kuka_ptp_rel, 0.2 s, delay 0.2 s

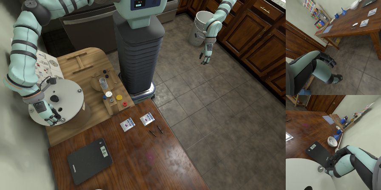R joints 46 84 -55 60 125 -50 -11, 506 -603 281, 0 0 -100, 100 4 0, 20, tips 13 22 105, 18 55 105, 3 53 105. L joints 62 87 -87 125 49 -45 78, 411 288 223, 0 0 -100, -97 26 0, 32, tips 13 -17 104, 17 -61 105, 3 -62 105. Torso joints 355. Base. Camera 788 -346 868, -38 23 -90, 38 92 7

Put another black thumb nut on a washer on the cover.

R: PTP_REL {A1 -1.49, A2 -1.83, A3 1.56, A4 -2.86, A5 3.28, A6 -0.74, A7 -2.94}
R: GRIP(4.9)
L: GRIP(32.8)
